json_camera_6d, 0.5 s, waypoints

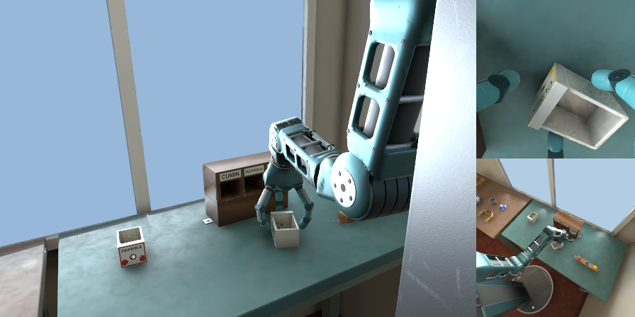R 111 151 815, 4 95 30, 2 30 -95, 83, tips 0 -50 152, 43 25 152, -43 25 152. Base. Camera 430, -4 -95 -30
{"arm": {"position": [0.111, 0.151, 0.815], "rotation": [0.999, -0.043, 0.013, 0.025, 0.297, -0.954], "gripper": 0.083, "thumb": [0.000, -0.050, 0.152], "index": [0.043, 0.025, 0.152], "middle": [-0.043, 0.025, 0.152]}, "base": [0.000, 0.000, 0.000]}

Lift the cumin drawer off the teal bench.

{"arm": {"position": [0.111, 0.151, 0.815], "rotation": [0.999, -0.038, 0.010, 0.021, 0.300, -0.954], "gripper": 0.044, "thumb": [0.000, -0.024, 0.154], "index": [0.025, 0.014, 0.153], "middle": [-0.025, 0.014, 0.153]}, "base": [0.000, 0.000, 0.000]}
